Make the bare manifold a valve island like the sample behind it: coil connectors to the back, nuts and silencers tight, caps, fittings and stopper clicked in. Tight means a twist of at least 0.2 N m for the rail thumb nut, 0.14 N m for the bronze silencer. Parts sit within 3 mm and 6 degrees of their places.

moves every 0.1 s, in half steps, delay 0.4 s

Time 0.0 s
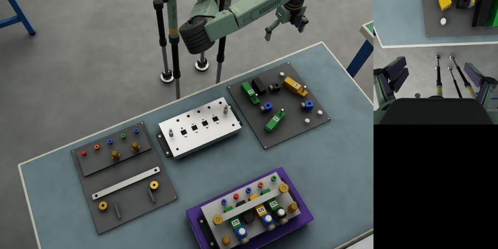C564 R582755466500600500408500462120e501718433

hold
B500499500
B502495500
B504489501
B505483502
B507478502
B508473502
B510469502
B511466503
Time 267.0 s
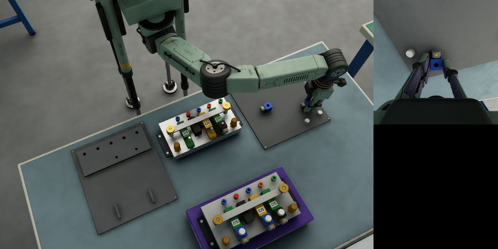C564 R606781406500600500487500599026e516726397

R500486500
R498470499500498500500
R489452497500486500500
R475442492500470500500
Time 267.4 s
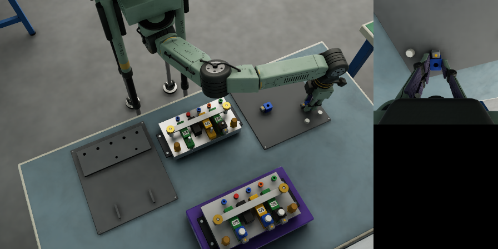C564 R606781407500600500487500599025e516726397

R448430482500454500500
R421430472500444500500
R401440464500438500500
R390450461500436502500
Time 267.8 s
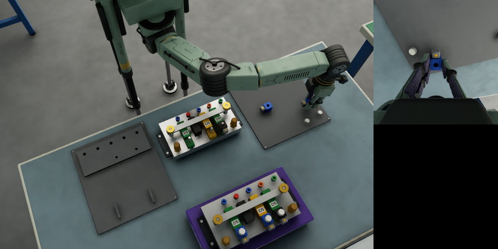C564 R604773406500600500480500598025e514722397

R387464459501438504500
R385470458500436502500
R382478456502434501500
R382484456501436504500
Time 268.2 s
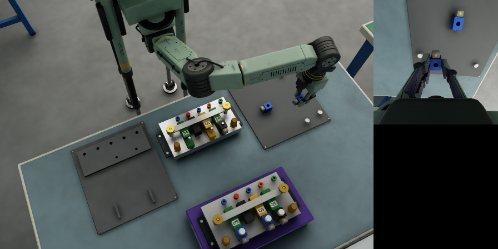C564 R587760400501600500442501581025e495717390

R381490457501436504500
R379492457500436502500
R379496457500436502500e385514501
R382500456500436502500e385494518
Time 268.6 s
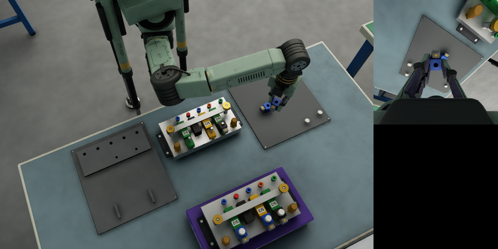C564 R562754391501600500411501546025e472719384

R382502456500436502500e387496525
R387506459500440502500e394498532
R412514470500452502500e420504528
R441518479500466502500e446502521
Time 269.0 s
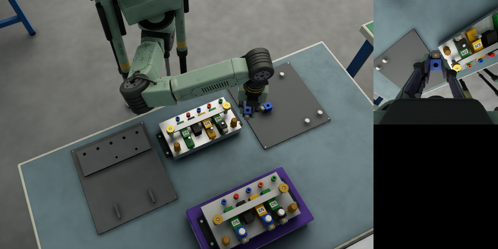C564 R537752382501600500400501501025e448722384

R473518490500482502500e473494515
R491512496e486486512
Re496488507
R500502500
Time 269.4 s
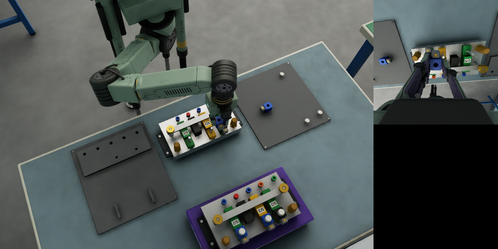C564 R516754375501600500407501462025e431723389

hold
hold
hold
hold
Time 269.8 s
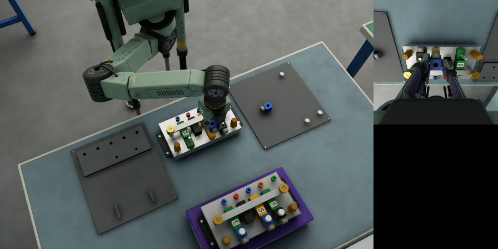C564 R514756374500600500410500457025e429721391

hold
R500502502
R500506502
R500510502
R500510500
R500510500
R500510500
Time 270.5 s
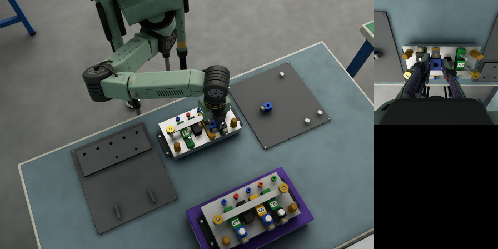C564 R514757374500600500409500458025e429721391

hold
hold
hold
R500514500
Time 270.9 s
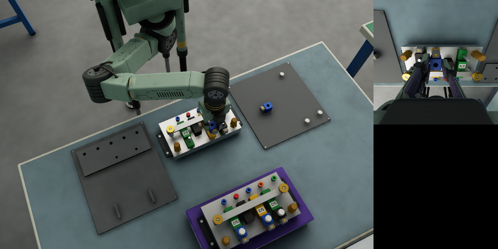C564 R514760374500600500409500458025e428722391

R500530500
R500534500
R500530500
R500520500
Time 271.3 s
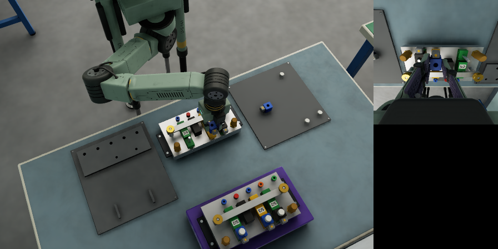C564 R514761374500600500409500458025e428723390

R500512500
hold
hold
R500502500502500500510
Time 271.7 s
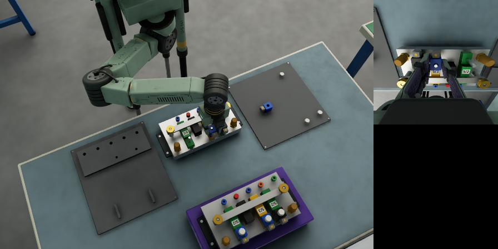C564 R514767374500600500409500458025e427726390

R500502500502500500504
hold
hold
hold
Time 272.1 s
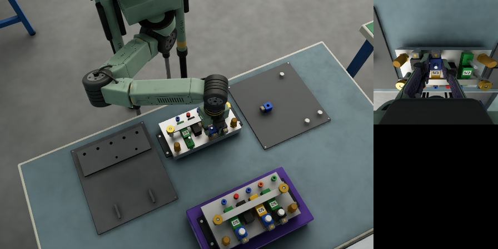C564 R514768374500600500409500458027e427726389

hold
R500488500498500500500
R500476500
R500464502
R503456503500502498509
R521460511500518500500
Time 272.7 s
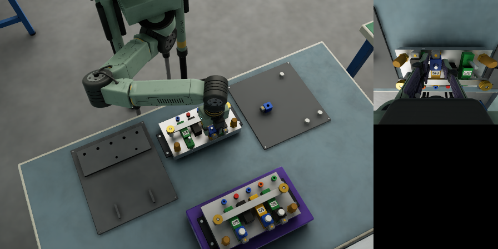C564 R514767374500600500409500458029e427726390

R545472526500538500500
R576486543500560500500
R598494557500576500500e584464488
R608504564500584500500e599488476
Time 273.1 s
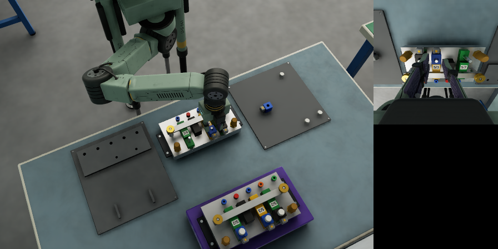C564 R515759375500600500407500463035e429721390

R610514564500586498500e608508472
R612522563500588498500e613518475
R608530562500588498500e611518483
R600544558500586498500e603516492
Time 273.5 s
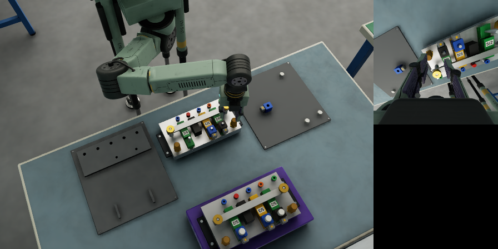C564 R535757386500600500401500513038e446714388

R589556553500580498500e591526494
R565560538500566498500e561526496
R533552519500546498500
R514534507501526498500
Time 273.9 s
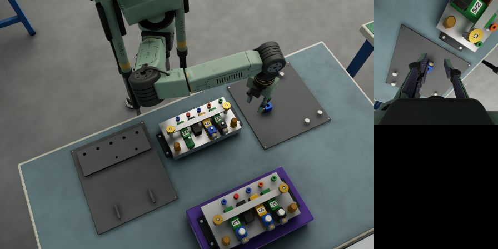C564 R558764400499600499429500570038e470717384

R504518501
R500508498500500498500
hold
hold
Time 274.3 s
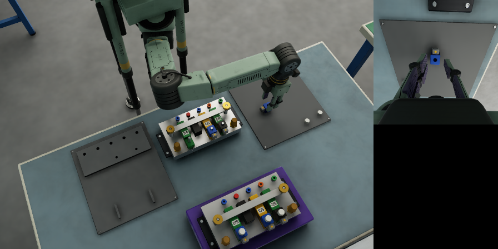C564 R567774405499600499458500591038e480721384

hold
R500512498502502500500
R501522498
R501526498
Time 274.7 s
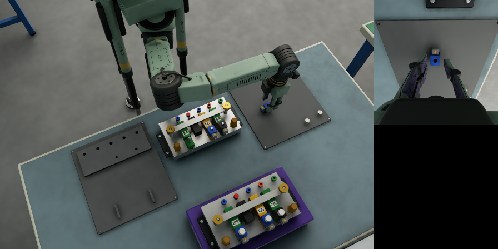C564 R567775405500600499459501591038e479721384

R500522500
R498516500
R500508498
hold
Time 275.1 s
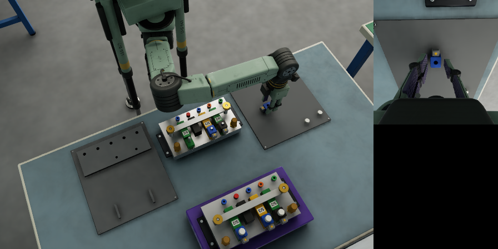C564 R567779405500600500459500591038e479723383

hold
R500500502500500500461
hold
R500500500
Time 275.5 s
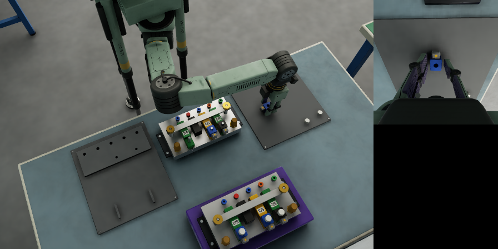C564 R567781404500600500459500591038e479724382

hold
hold
hold
hold
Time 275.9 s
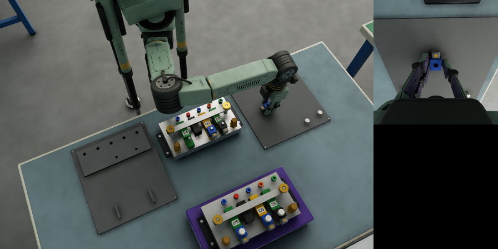C564 R567781405500600500459500591026e479724382

hold
R500486500
R498470500500498500500
R491452496500486500500
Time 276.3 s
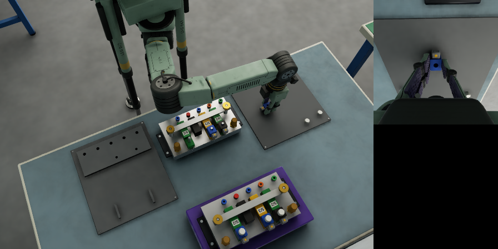C564 R567781404500600500459500591025e479724382

R479442489500472500500
R455432474500456500500
R429432460500446502500
R410440452500440502500
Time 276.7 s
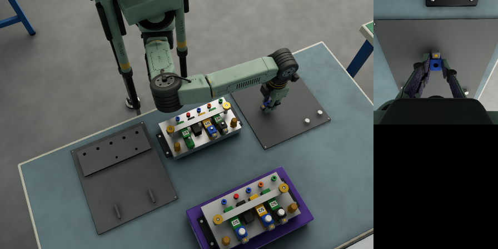C564 R566773404501600500453500588025e478722383

R399452446500438502500
R396464445500438502500
R393470441500436502500e401508509
R393478441500438502500e400494522
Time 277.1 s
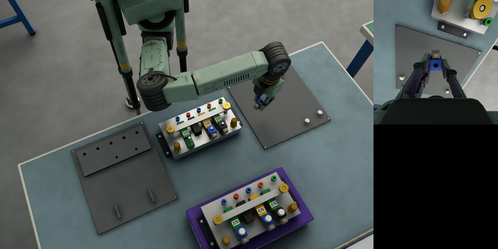C564 R553761397501600500426501567025e465721382

R391484442499440502500e398488531
R391490442499438502500e400488539
R393492441500438502500e407490543
R396498443500440500500e419504538
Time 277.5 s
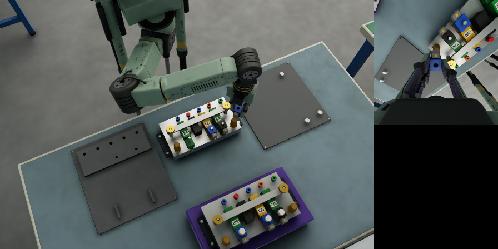C564 R530754385501600500404501527025e444723384

R398504444500442500500e424502541
R422512457500454502500e444502532
R448518471499468502500e463500525
R476518487499482502500e480490519
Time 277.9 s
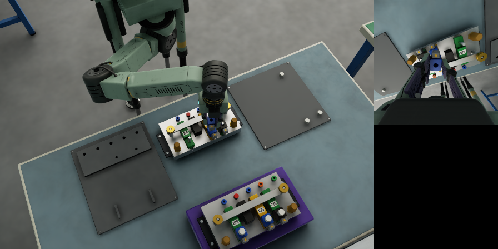C564 R507753372501600500402501482025e424722392

R493512496e491488513
Re497492505
hold
R500500500
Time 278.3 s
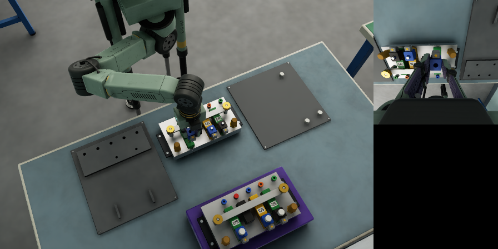C564 R495756366500600500409500458025e415722398

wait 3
R500500500
hold
hold
R500504500500500498500
R501508498500498498500
R500510498
R500510500
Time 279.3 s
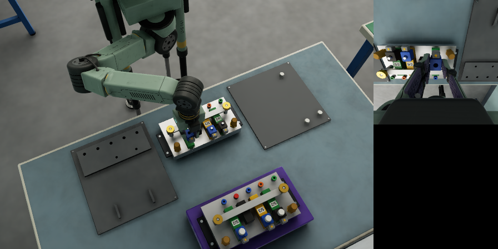C564 R495757366500600500409500458025e415721399

R500510500
R500510500
hold
hold
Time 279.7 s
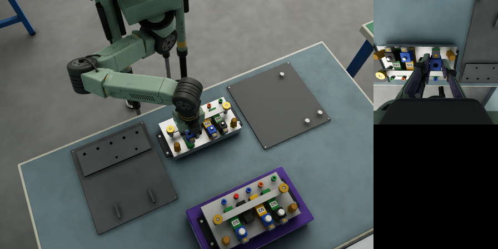C564 R495758365500600500410500457025e414723399

hold
R500514500
R500528500
R500534500
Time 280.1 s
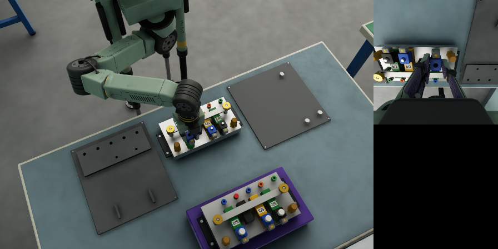C564 R495760365500600500410500457025e414723399

R500530500
R500520500
R500512500
R500506500
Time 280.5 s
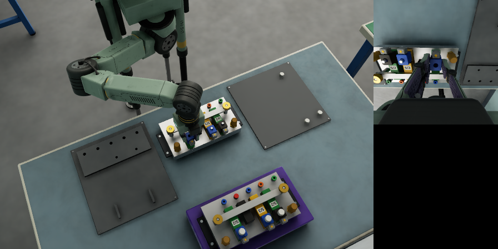C564 R495764365500600500410500457025e413726398

hold
hold
R500502500500500500510
R500502500500500500505
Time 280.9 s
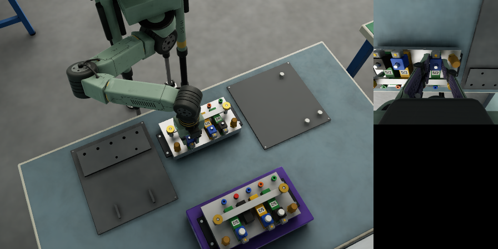C564 R495768365500600500410500457025e413727398

hold
hold
hold
hold
hold
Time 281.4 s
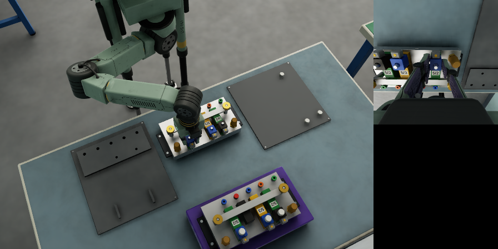C564 R495768365500600500410500457033e413727398

hold
hold
R500490500
R500476500
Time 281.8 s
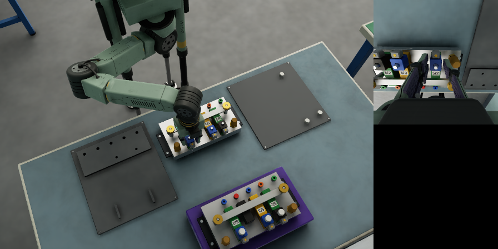C564 R495768365500600500410500457030e413727398

R500462500e506476507
R504456501
R522462505
R546472512
